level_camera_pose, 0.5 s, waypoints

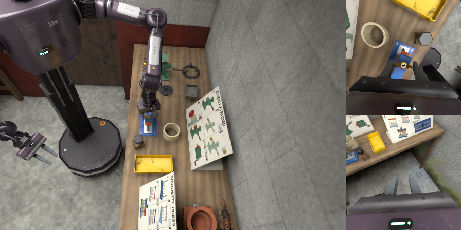R -434 946 343, 66 71 -25, -35 0 -94, 31. L -19 979 619, 0 100 0, -93 0 -36, 52. Base. Camera 1162, 10 83 54, 99 -12 0
R392736336566571475465500406031 L495745405500600500407500464052 B500500500

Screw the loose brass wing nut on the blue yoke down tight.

R392737336 L495745405500600500483500401052
